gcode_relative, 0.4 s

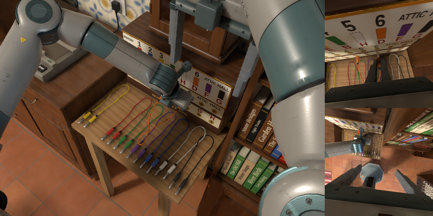R 529 -61 550, 0 0 -100, 6 -100 0, 128. L 713 99 137, 45 2 -89, 5 -100 0, 12. Base. Camera 183 -230 917, 48 37 -79, 64 -77 3

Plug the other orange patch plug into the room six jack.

T2 G91 G1 X6.7 Y1.7 Z-0.1 A0.0 B0.0 C0.0 S0.2
